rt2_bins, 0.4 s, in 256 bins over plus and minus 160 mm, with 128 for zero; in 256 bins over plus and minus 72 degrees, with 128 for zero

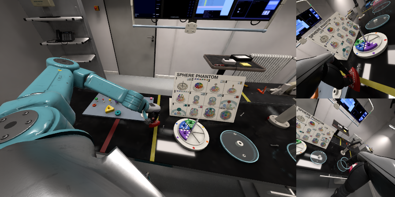R 341 -356 427, 0 0 -100, 100 0 0, 96, tips 15 -12 123, 21 106 124, 4 106 125. L 371 240 105, -2 -4 -100, -99 13 1, 2, tips 16 -34 124, 17 -57 126, 7 -45 63. Base. Head 39 42. Camera 94 53 564, 58 47 -67, 63 -77 0

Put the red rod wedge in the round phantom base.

0 128 128 128 128 128 128 0 128 128 128 128 128 128 128 128 128 150 48 132 127 129 104 255 128 128 128 128 128 128 128 128 128 128 128 128 128 128
